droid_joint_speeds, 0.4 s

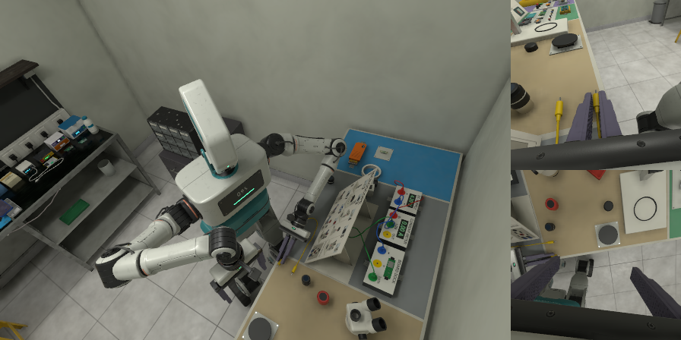R joints 141 41 -111 100 -51 98 -125, 394 -197 378, 0 0 -100, 0 -100 0, 128. L joints 45 58 -99 126 -149 10 9, 285 4 19, 18 -85 -50, -98 -20 -1, 12. Torso joints 353. Base. Camera 746 -261 1229, -58 33 -74, 65 74 -18

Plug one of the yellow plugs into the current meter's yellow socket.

[0.00, 0.00, 0.00, 0.01, 0.00, -0.01, 0.00, 0.00, 0.28, 0.05, -0.03, 0.20, 0.35, 0.32, -0.08, 1.00, 0.004, 0.000, 0.000, 0.000]
